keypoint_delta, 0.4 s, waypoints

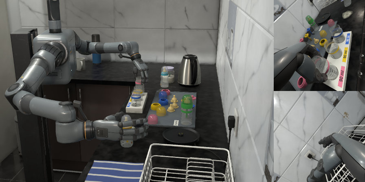R -21 462 1076, 73 -1 68, 68 0 -73, 96, tips 17 -13 122, 29 106 123, 6 107 125, -18 107 121. L 13 607 2001, 0 100 0, -62 0 78, 48, tips 16 -13 124, 26 -78 125, 6 -78 125, -13 -42 57. Base. Camera 727, 0 32 95, 100 1 0

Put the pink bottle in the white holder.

R500500500t500500500i500500500m500500500r500500500 L501505502509501488490501511t501481498i499509499m500511498r500501500 B500500500
